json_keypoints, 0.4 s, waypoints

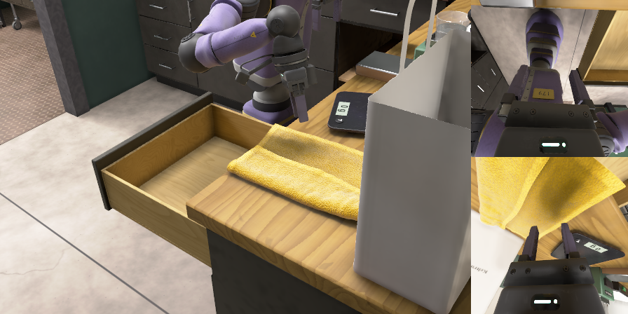R 401 -338 962, 30 -8 -95, -77 57 -29, 37. L 226 -29 1020, 0 0 -100, 0 -100 0, 68. Camera 975 -1021 1478, -62 54 -57, 69 72 -7
{"right": {"points": [364.8, -328.7, 1075.5, 423.1, -354.4, 969.9, 379.5, -321.8, 953.3]}, "left": {"points": [226.0, -29.1, 1139.6, 225.7, -72.7, 1019.5, 225.7, 15.3, 1019.8]}}

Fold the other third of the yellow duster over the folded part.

{"right": {"points": [321.3, -335.6, 1069.4, 369.3, -347.7, 956.5, 331.5, -305.6, 950.2]}, "left": {"points": [225.6, -29.1, 1139.6, 225.6, -72.8, 1019.5, 225.6, 15.2, 1019.7]}}
